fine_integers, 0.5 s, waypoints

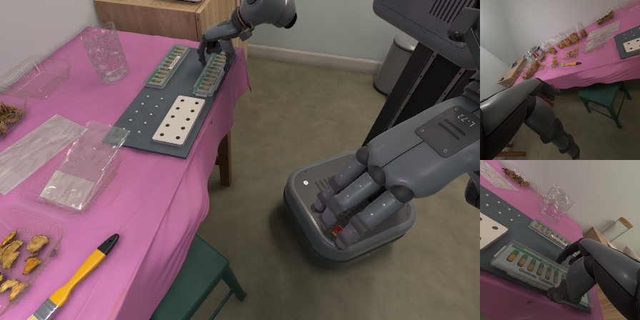R 454 -311 777, 10 -9 -99, 71 -70 13, 33, tips 16 13 123, 26 79 125, 6 45 64, -14 42 57. L 449 274 935, 0 0 -100, -100 0 0, 96, tips 17 13 122, 29 -106 123, 6 -107 125, -18 -107 121. Camera 652 367 1206, -24 -58 -78, -93 37 1
45447,-31052,77701,27883,11677,849,3284,1646,1265,12331,2645,7884,12494,560,4513,6394,-1351,4241,5696,44943,27371,93490,22204,-22208,-6,9600,1688,1268,12194,2906,-10602,12347,560,-10694,12458,-1799,-10701,12100

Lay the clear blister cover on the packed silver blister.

45810,-31371,77457,28285,11845,788,1754,1769,2149,12269,2657,7216,12413,560,4515,6385,-1340,4245,5687,44931,27361,93499,22205,-22209,-6,9600,1688,1269,12194,2906,-10602,12347,560,-10694,12458,-1799,-10701,12100
